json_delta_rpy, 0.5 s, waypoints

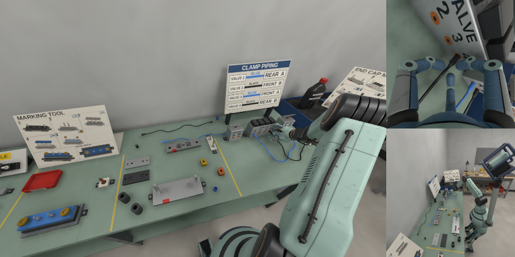R 472 -470 45, 71 -5 -71, 30 -88 37, 22, tips 0 -19 133, 17 9 133, -17 10 132. Base. Head -15 45. Camera 50 189 673, 68 -18 -71, -26 -97 0

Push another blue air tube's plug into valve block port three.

{"arm": {"position": {"x": -26.0, "y": 9.7, "z": 80.2}, "rotation": {"roll": -0.1, "pitch": 0.6, "yaw": 0.9}, "grip": 0.22, "thumb": {"thumb_x": 0.0, "thumb_y": -3.7, "thumb_z": 0.0}, "index": {"index_x": 3.1, "index_y": 1.9, "index_z": 0.0}, "middle": {"middle_x": -3.3, "middle_y": 1.8, "middle_z": 0.0}}, "base": {"forward": 0.1, "left": 0.0, "turn_left": 0.0}}
